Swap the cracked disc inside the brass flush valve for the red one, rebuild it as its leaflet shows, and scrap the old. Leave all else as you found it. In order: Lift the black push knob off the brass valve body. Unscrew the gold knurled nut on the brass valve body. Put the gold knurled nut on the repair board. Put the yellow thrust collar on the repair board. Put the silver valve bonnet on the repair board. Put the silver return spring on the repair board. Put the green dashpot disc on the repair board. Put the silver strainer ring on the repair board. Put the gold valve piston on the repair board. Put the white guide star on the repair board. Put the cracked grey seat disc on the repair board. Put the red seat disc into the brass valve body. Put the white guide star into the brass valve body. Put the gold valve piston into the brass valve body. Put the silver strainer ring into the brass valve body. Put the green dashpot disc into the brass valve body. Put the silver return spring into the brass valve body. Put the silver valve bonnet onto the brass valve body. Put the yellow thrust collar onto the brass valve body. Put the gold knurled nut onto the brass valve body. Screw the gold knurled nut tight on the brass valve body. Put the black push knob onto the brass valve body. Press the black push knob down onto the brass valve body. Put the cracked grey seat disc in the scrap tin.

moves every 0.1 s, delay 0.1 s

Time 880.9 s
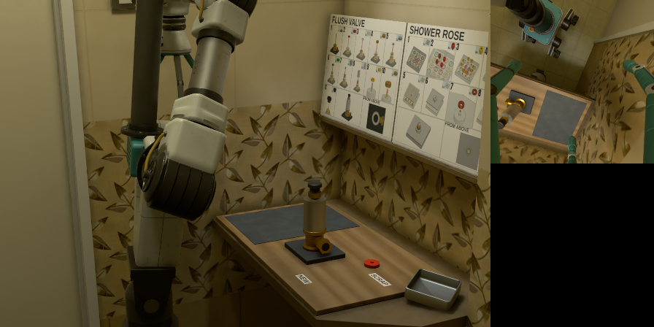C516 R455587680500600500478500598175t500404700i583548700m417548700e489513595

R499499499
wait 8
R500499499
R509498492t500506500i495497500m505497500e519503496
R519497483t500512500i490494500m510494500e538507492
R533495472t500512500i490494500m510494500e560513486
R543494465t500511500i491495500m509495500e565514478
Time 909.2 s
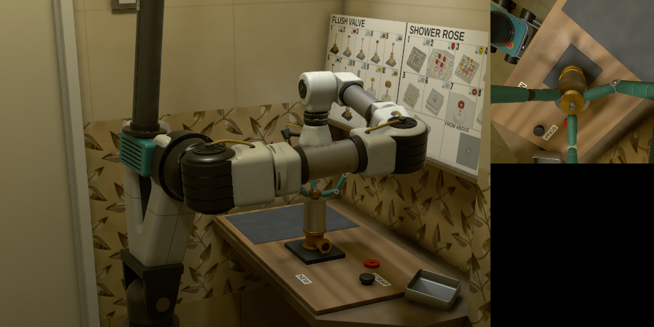C516 R540643664500600500591500541036t500475667i521512667m479512668e572585583

R499499500500573500500
R499499500500573500500
R499499500499573500500e500494498
R499499500499573500500
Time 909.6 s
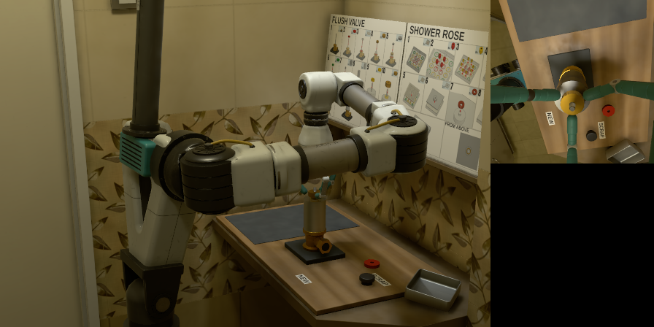C516 R540643664500600500595500469036t500475667i521512667m479512668e572584582

R499499500499573499500
R498500500500573499500
R498499501500573499500
R498499501500573500500
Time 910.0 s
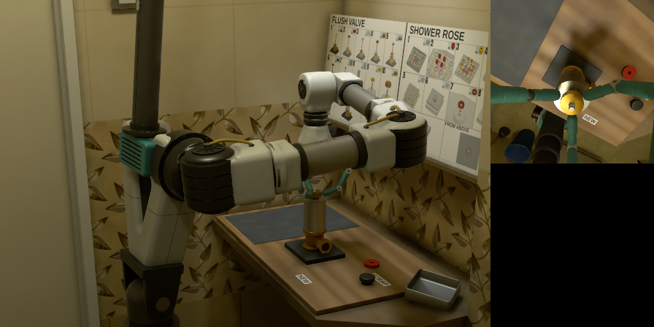C516 R540644664500600500531500405036t500475667i521512667m479512668e572582582

R498499500500573500500
R499499500500573500500
R499499500500573500500
R499499500500573500500
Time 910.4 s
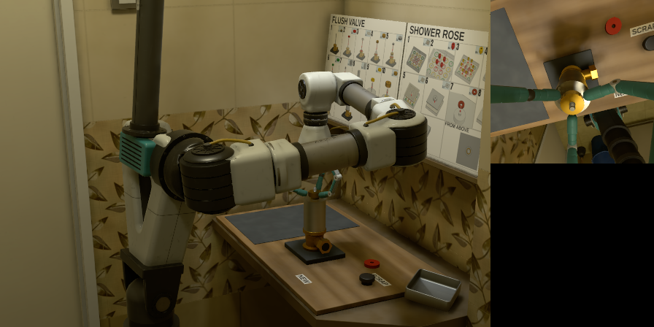C516 R540643664500600500460500408036t500475667i521512667m479512668e572581582

R499500500500573500500
R498500500500573500500e500492497
R498499501500573500500
R498499500499573500500
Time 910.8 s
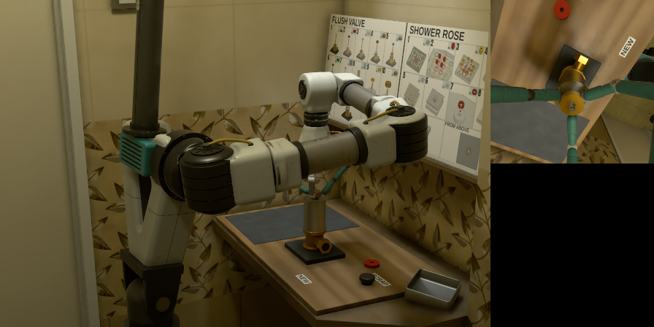C516 R540644664500600500402500479036t500475667i521512667m479512668e572580582

R499499501499573500500
R499500500500573500500
R499499500500573500500
R498499500500561500500
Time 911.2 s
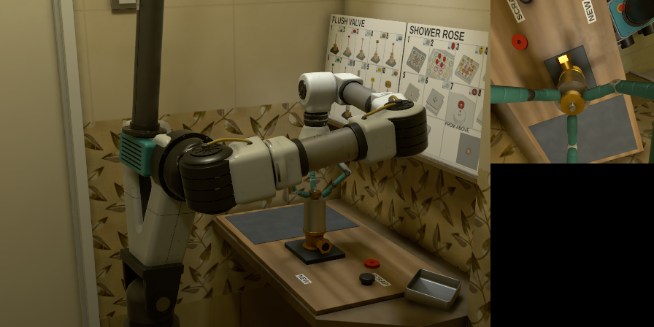C516 R540644664500600500413500549036t500475667i521512667m479512668e571577582

R498499500500538500500
hold
hold
R499499500t500505500i496498500m504497500
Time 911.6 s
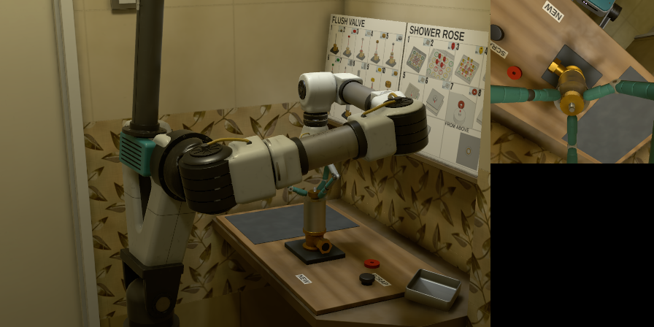C516 R539644664500600500451500587036t500475667i521512667m479512668e571575581

R499499501500501500500
Rt500505500i496498500m505498500
Rt500505500i501500500m501500500
R499499500t500502498i497498498m503498498
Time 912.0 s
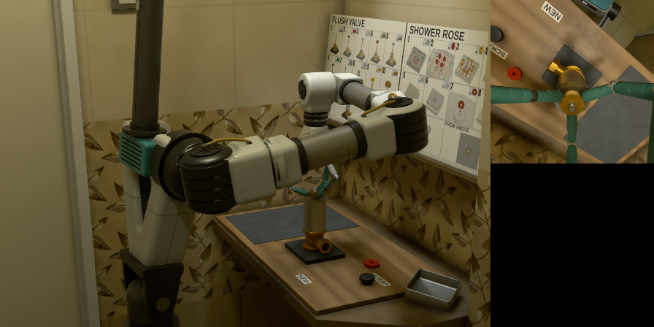C516 R540644664500600500452500588028t500480668i518511668m482510668e571575581

Rt500505497i493496496m507496496
Rt500506496i490495495m509495495
Rt500505498i493496497m506496497
R499498500500487500500
R499498500500465500500
